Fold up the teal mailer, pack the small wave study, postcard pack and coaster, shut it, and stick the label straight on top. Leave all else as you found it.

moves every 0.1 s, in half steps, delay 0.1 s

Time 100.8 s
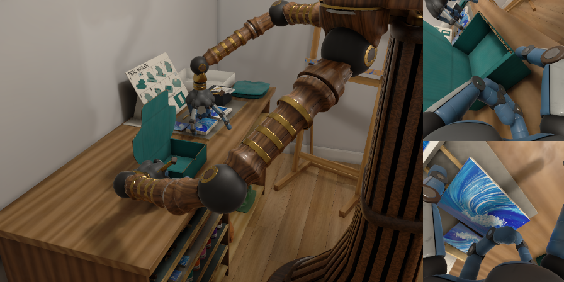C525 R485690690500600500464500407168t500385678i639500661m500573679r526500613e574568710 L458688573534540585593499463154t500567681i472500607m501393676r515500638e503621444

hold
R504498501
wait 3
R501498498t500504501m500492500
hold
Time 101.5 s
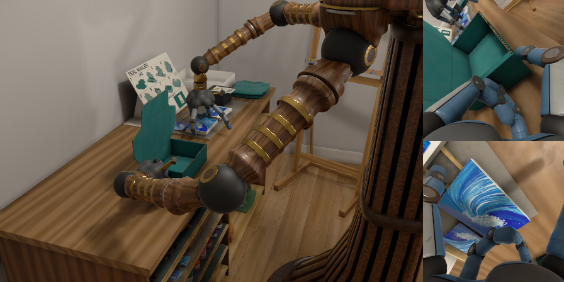C525 R485690690500600500464500407168t500385678i639500661m500573679r526500613e574568710 L458688573534540585593499463154t500567681i472500607m501393676r515500638e503621444

Rt500504501m500493500
Rt500505501m500494501
Rt500505501m500494501
Rt500505501m500494500
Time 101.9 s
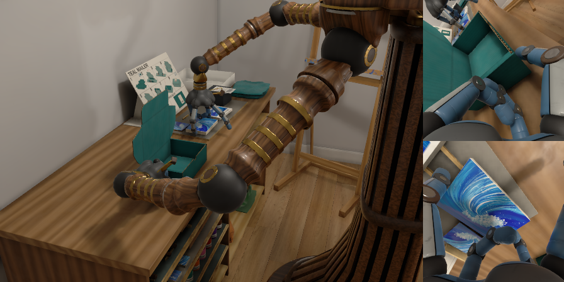C525 R485690690500600500464500407153t500392679i639500661m500564680r526500613e574568710 L458688573534540585593499463154t500567681i472500607m501393676r515500638e503621444

Rt500505501m500492500
Rt500506501m500491499
hold
Rt500507501
Rt500508501
hold
R503492499
R503466499
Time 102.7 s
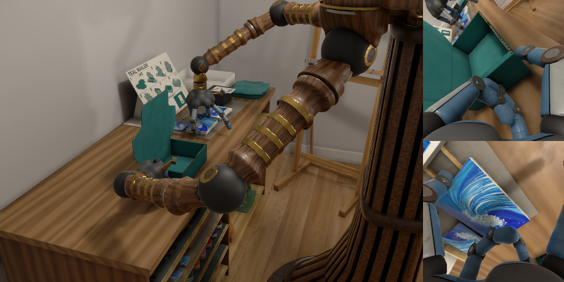C525 R485690690500600500464500407146t500396679i639500661m500562680r526500613e574568710 L458688573534540585593499463154t500567681i472500607m501393676r515500638e503621444

R502438494
R504428467e499454502
R506434440500498500500e488456497
R509448417501496498500e477464489
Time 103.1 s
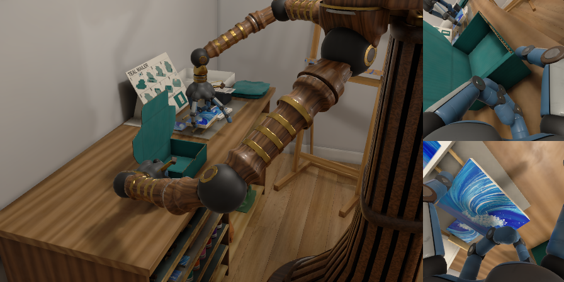C525 R485679688499600500464500407146t500397679i639500661m500563680r526500613e576561711 L458688573534540585593499463154t500567681i472500607m501393676r515500638e503621444

R508460402499496497500e471476486
R500468395498496499500e464488482
R495476397e456492476
R490486399e442498467
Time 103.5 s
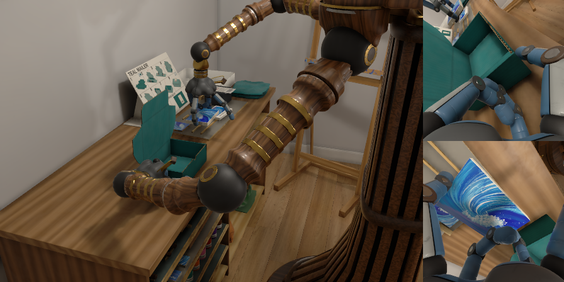C525 R486670668499600500466500406146t500397679i639500661m500563680r526500613e571553709 L458688573534540585593499463154t500567681i472500607m501393676r515500638e503620444

R480484404500498500500e439500463
R474492402e438512461
R471494405e436514456
R468496406498500499500e434514450
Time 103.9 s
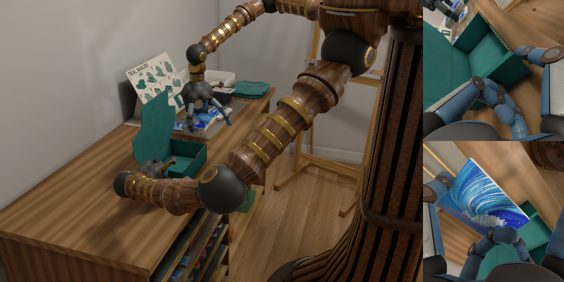C525 R482667646500600501467500406146t500397679i639500661m500563680r526500613e559553701 L458688573534540585593499463154t500567681i472500607m501393676r516500638e503621444

R467498408e433516446
R467498408e435516442
R467500408e436518438
R467498408e440520438
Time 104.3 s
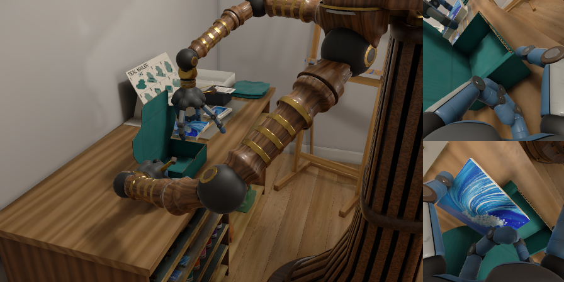C525 R474667626501600500467500406146t500397679i639500661m500563680r526500613e545555690 L458688573534540585593499463154t500567681i472500607m501393676r516500638e503621444

R467498410e442518434
R470504413e445516431
R471512420 L504498501
R479534444
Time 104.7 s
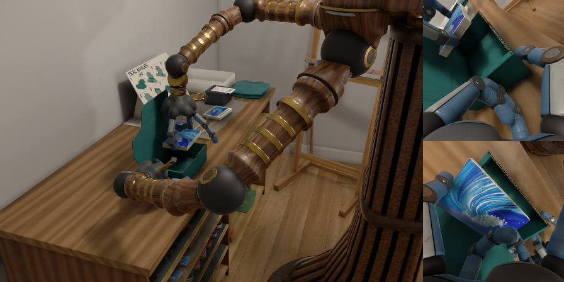C525 R466668606501600500467500406146t500397679i639500661m500563680r526500613e533558676 L458688573534540585593499463154t500567681i472500607m501393676r516500638e503621444

R486556471
R493568491e488546476
R497568501e491546479
R499562504e494546483
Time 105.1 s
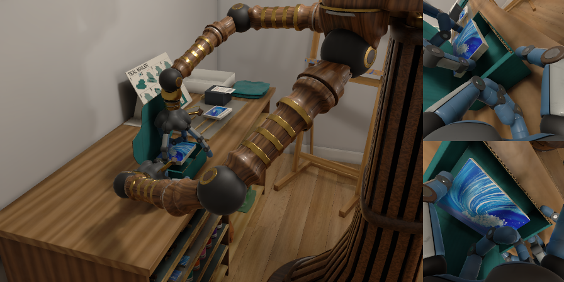C525 R462679597501600500467500406146t500397679i639500661m500563680r526500613e527566668 L458688573534540585593499463154t500567681i472500607m501393676r516500638e503621444

R499554504e497538486
R501544503
R502532501
R504516501
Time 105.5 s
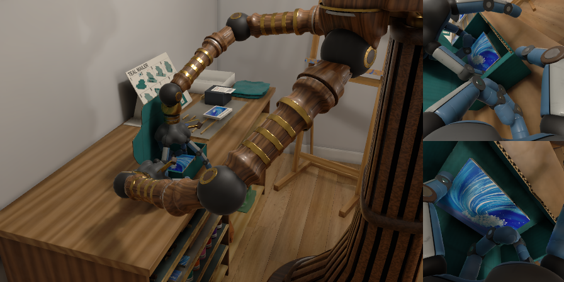C525 R461691598501600500467500405146t500397679i639500661m500563680r526500613e527574665 L458688573534540585593499463154t500567681i472500607m501393676r516500638e503621444

hold
hold
hold
hold
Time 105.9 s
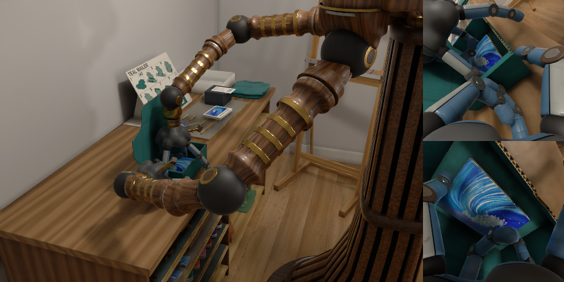C525 R461694598500600500467500406146t500397679i639500661m500563680r526500613e527576665 L458688573534540585593499463154t500567681i472500607m500393676r516500638e503621444

hold
R503500503
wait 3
Rt500503502m500508500
Rt500506504m500509501
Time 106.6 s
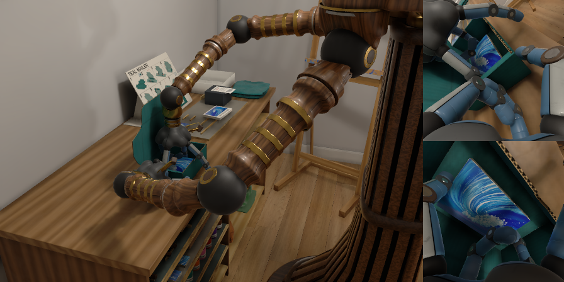C525 R462694598500600499467499406147t500397679i639500661m500563680r526500613e527576665 L458688573534540585593499463154t500567681i472500607m500393676r516500638e503621444

Rm500509501
Rt500506503m500509500
Rt500499501
Rt500492498m500505499
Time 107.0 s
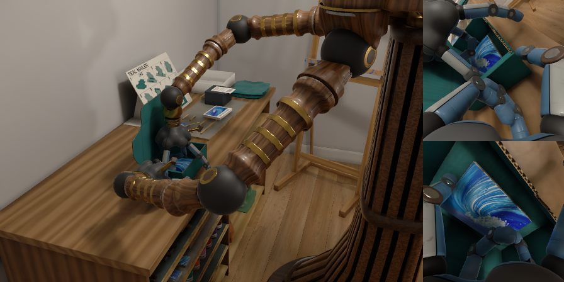C525 R462694598500600500467500406150t500402682i639500661m500572681r526500613e527576665 L458688573534540585593499463154t500567681i472500607m500393676r516500638e503621444

Rt500486496m500500499
Rt500486495m500496499
Rt500489496m500492500
Rt500493497m500492500
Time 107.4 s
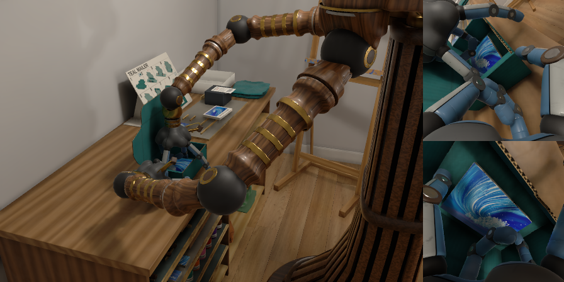C525 R462694598500600500467500406165t500390679i639500661m500575680r526500613e527576665 L458688573534540585593499463154t500567681i472500607m500393676r516500638e503621444

Rt500496499m500494501
Rt500496499m500495501
R504492501m500498502
R506456500t500493496m500501501
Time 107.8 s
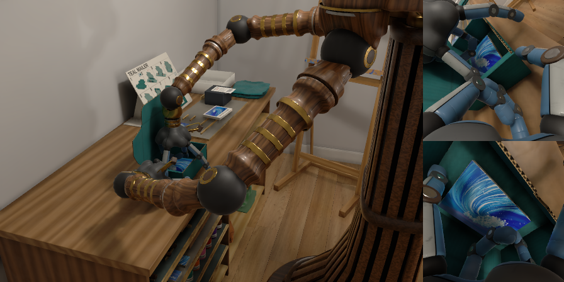C525 R462694598500600499467499406164t500385678i639500661m500568680r526500613e527576665 L458688573534540585593499463154t500567681i472500607m500393676r516500638e503621444

R509418499t500491495m500503500e498452510
R508398501t500492496m500503499e499436513
R508416501t500492495e501450509
R507458503e499480502
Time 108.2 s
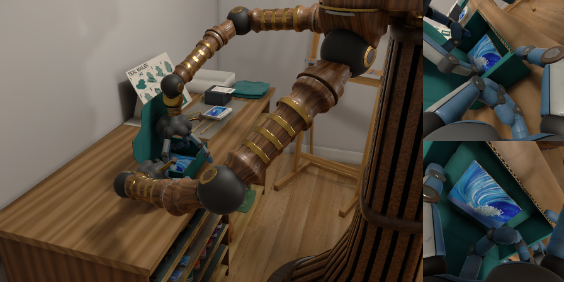C525 R463679597499600499467499406168t500382676i639500661m500570681r526500613e528566668 L458688573534540585593499463154t500567681i472500607m502393676r516500638e503621444

Rt500499499
R502500501t500507504m500501499
Rt500509505m500502499
hold
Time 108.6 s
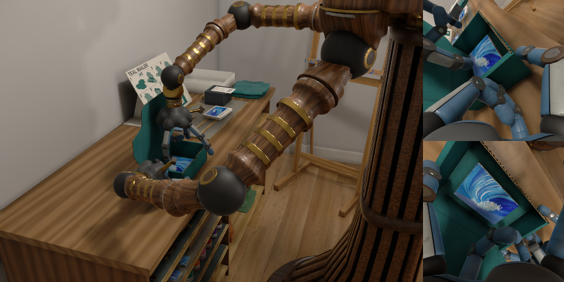C525 R463674597500600500467500406173t500378674i639500661m500570680r526500613e528563669 L458688573534540585593499463154t500567681i472500607m501393676r516500638e503621444

Rm500501499 L504498501500500500500
R504492501
R504482501
R511466521
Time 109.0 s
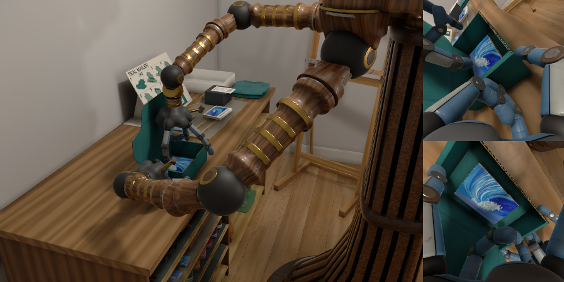C525 R463674597500600500467500406168t500384677i639500661m500572679r526500613e528563669 L458688573534540585593498463154t500567681i472500607m500393676r516500638e503621444

R525454551e526470543
R535460580e543470560
R540480595e552482565
R539496603e556492565
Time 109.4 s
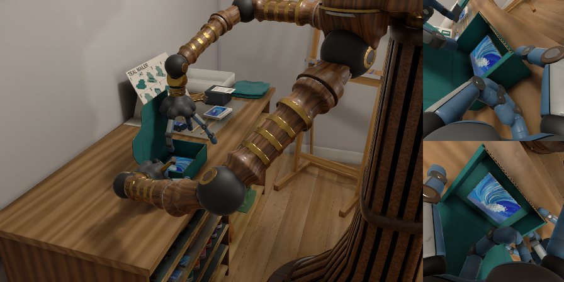C525 R467666607500600500467500405168t500384677i639500661m500572679r526500613e534557678 L458688573534540585593498463154t500567681i472500607m500393676r516500638e503621444

R539498603e560490562
R540498601e561490558 L502496501499500502500
R540498601e562492554
R539496603e567496554
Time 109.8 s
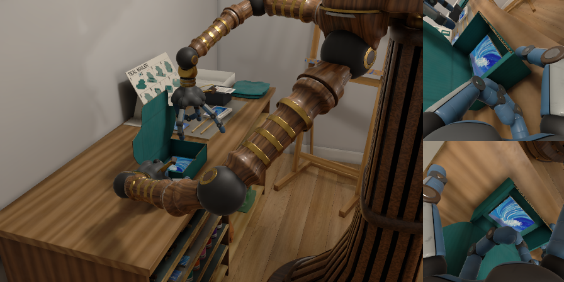C525 R476666629500600500467500405168t500384677i639500661m500572679r526500613e548553693 L458688573534540585593498463154t500567681i472500607m500393676r516500638e503621444

R542496602e568498550
R539496603e563492542
R537498603500502500500e561496537 L502500501
R533496603502504501500e563498536
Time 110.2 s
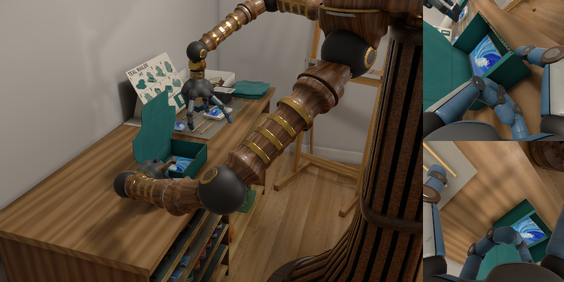C525 R484665652500600499467499405168t500384677i639500661m500572679r526500613e564551704 L458688573534540585593499463154t500567681i472500607m500393676r516500638e503621444

R532496605502506501500e556496528 L502498501
R529494606501506498500e553498525
R528494605501506498500e551502522
R526496605500506500500e550500520
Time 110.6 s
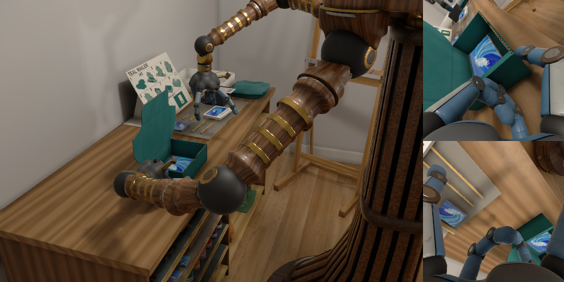C525 R491664675500600500464500407168t500384677i639500661m500572679r526500613e579550712 L458688573534540585593499463154t500567681i472500607m500393676r516500638e503621444

R526496605500508500500e541504516
R526494605502508501500e542504514
R526496605502506501500e534508511
R526496605502506501500e531512510
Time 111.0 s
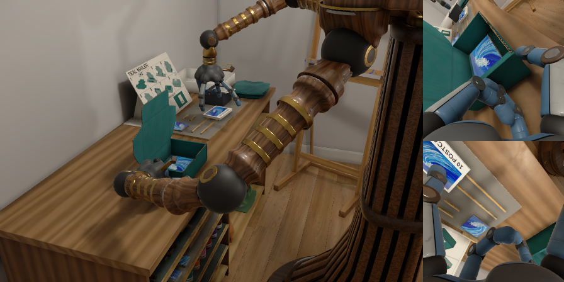C525 R496663698500600499459499409168t500384677i639500661m500572679r526500613e590549716 L458688573534540585593499463154t500567681i472500607m500393676r516500638e503621444

R523492606502508501500e527512508 L502496501
R526494605500508500500e521512506
R525494602500508500500e517514505
R519496572e506510502
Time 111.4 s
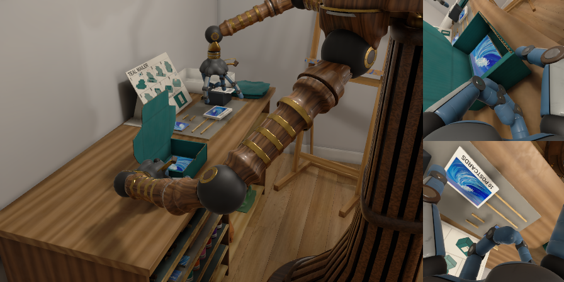C525 R501663722500600499455499411168t500384677i639500661m500572679r526500613e598551718 L458688573534540585593499463154t500567681i472500607m500393676r516500638e503621444

R508496529e494506500
hold
hold
R501498496
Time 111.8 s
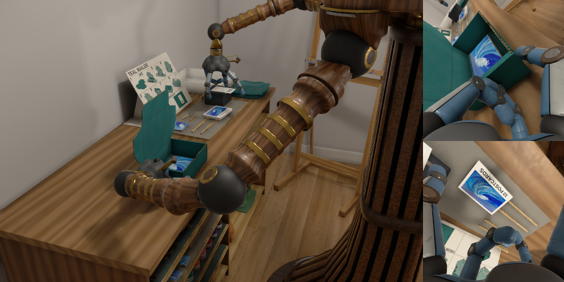C525 R503662731500600499453499412168t500384677i639500661m500572679r526500613e600552719 L458688574534540585593499463154t500567681i472500607m500393676r516500638e503621444

hold
R501498496
R500498494
hold
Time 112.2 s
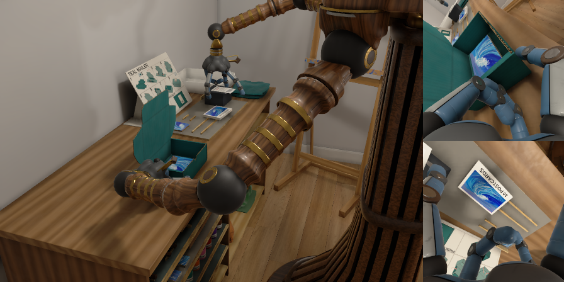C525 R503662731500600499453499412168t500384677i639500661m500572679r526500613e600552719 L458688573534540585593499463154t500567681i472500607m500393676r516500638e503621444

hold
hold
R502536501
R500572504
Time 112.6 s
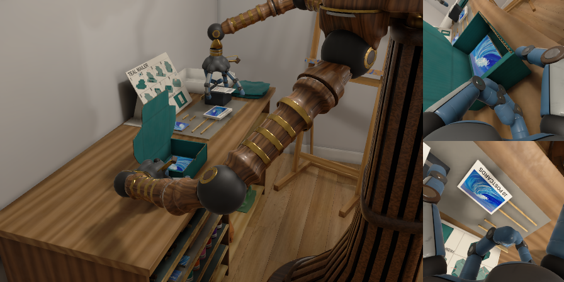C525 R503662731500600499453499412168t500384677i639500661m500572679r526500613e600552719 L458688573534540585593499463154t500567681i472500607m500393676r516500638e503621444

R500584504t500501500e476556495
R499574502e477544493
R500560500
R503548499
